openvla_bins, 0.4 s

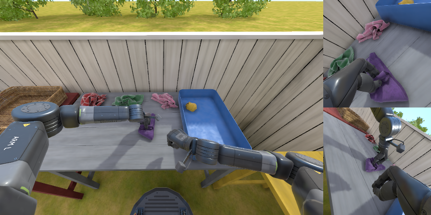R 46 188 554, -16 55 82, -62 -70 35, 0, tips 14 40 123, 22 48 125, 5 49 124, -13 51 122, -28 53 109. L -92 122 689, -3 79 61, -16 60 -79, 5, tips 14 -38 124, 21 -58 127, 4 -58 127, -13 -55 123, -29 -55 110. Base. Head 0 43. Camera 1387, 0 -70 -71

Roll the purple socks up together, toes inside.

128 128 128 128 128 128 0 128 128 128 128 128 128 128 128 128 128 128 128 128 128 128 128 124 130 154 131 125 84 128 141 129 128 124 128 128 123 128 129 128 126 129 122 127 128 128 128 128 128
